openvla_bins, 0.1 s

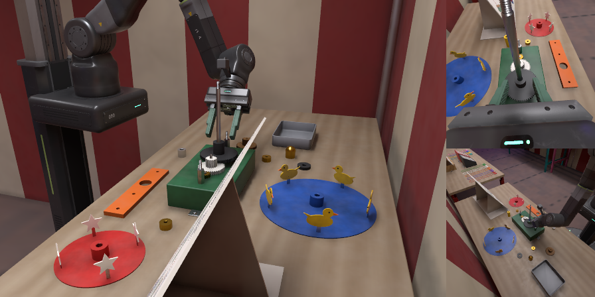R -6 -39 910, -21 89 -41, -96 -10 27, 50. Base. Camera 426, -1 -93 -38

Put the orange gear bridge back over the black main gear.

122 120 133 131 129 127 162 128 128 128
